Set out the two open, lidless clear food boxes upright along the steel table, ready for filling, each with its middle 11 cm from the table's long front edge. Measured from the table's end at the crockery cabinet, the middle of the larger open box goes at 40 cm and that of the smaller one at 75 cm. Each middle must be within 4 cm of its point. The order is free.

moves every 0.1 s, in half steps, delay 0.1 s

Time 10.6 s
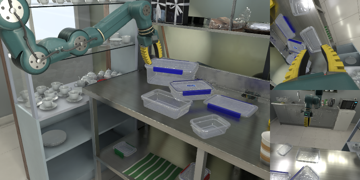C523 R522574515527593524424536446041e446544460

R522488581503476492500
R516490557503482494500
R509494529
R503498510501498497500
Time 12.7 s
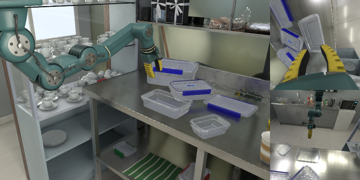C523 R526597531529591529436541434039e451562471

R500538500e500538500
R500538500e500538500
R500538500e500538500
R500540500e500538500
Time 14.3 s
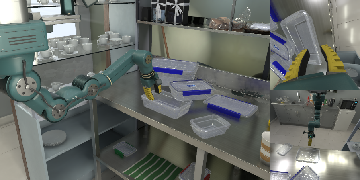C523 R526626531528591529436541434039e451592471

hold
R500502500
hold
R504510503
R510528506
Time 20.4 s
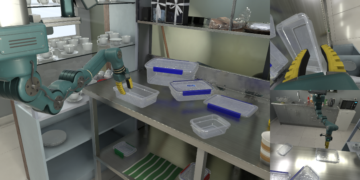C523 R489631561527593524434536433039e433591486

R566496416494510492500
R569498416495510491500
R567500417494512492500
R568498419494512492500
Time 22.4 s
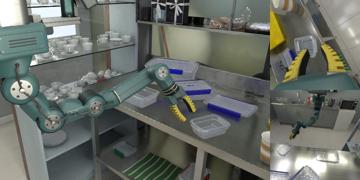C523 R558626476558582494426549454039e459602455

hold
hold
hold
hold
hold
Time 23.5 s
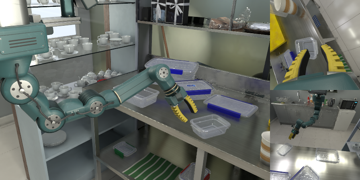C523 R559626476558581494426550454039e459602455

R535560515
R538564516502498499500
R535560515
R531550511
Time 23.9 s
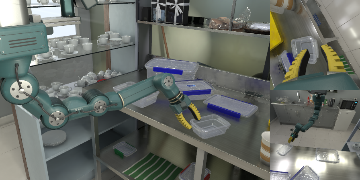C523 R566638479559581494426550454039e463601456

R523538509
R514526506
R508514503
hold
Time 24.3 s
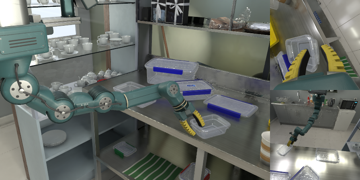C523 R571647481559581494427550454039e467599459

hold
R500500500500500500461
hold
hold
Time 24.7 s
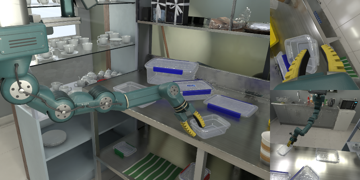C523 R571647481559581495427550454038e468599459

hold
hold
hold
R501496502
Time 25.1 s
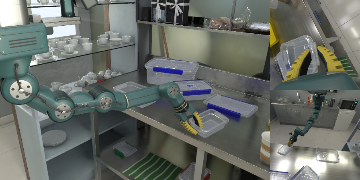C523 R571647481559581495427550454012e468599459

R498476505
R494458510
R487458518
R482472521
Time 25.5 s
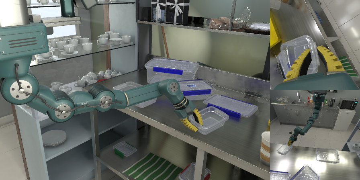C523 R571643482559581495427551454012e467597459

R488484515
hold
hold
hold
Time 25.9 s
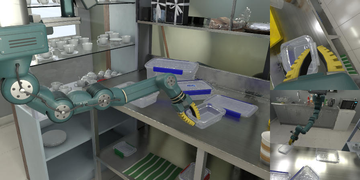C523 R568639485559581494427550454012e466597460

R484500522496492500500
R466500547492484502500
R451500566488476502500
R449502570484472504500
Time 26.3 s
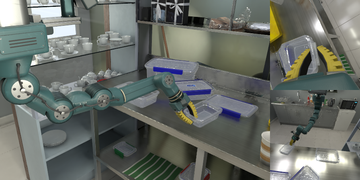C523 R565639490559581496429548448012e463598462

R457508561485476506500
R471514544489482506500
R483524527495488503500
R488532515
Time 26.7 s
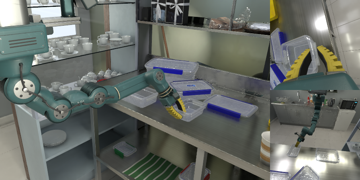C523 R555640503557582497439540432012e459598467

R494534505
R499528503
R500516500
R500504500
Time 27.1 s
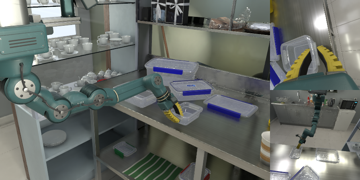C523 R554647505556583498440539430012e458601468

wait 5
R502502499
hold
hold
hold
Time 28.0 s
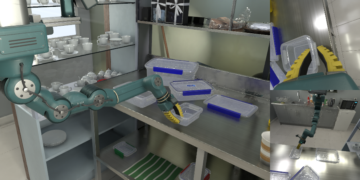C523 R554648505556583498440539430012e458601468

R500502500500500500529
hold
hold
R500498500
hold
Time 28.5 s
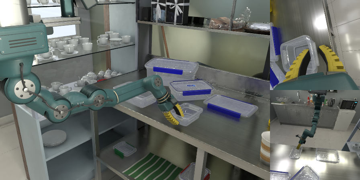C523 R554648505556583498440539430032e458601467

hold
R495484496
R489458488
R478436475500500500508
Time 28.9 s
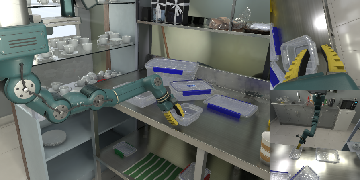C523 R554647504556582498440539430039e457601467

R466424466
R456426455500502500534
R446436445
R446452445499500503535
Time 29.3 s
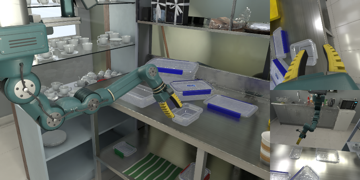C523 R547631497557582499440540431056e452604462

R459466456
R475480475
R489492488498502501500
hold
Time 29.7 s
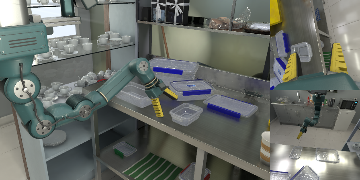C523 R538623488557582499440540430092e446607456

R500500500
hold
hold
hold
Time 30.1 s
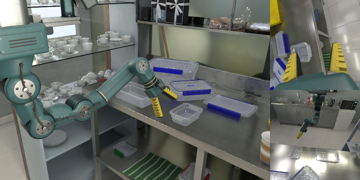C523 R537623488557582498440540431092e446607456

hold
hold
hold
hold
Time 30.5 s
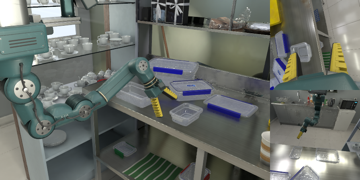C523 R537623488556583498440539431092e446607456

hold
hold
hold
hold
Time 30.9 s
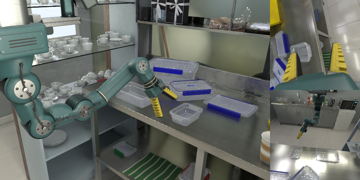C523 R537623488556583498440539431092e446607456

done
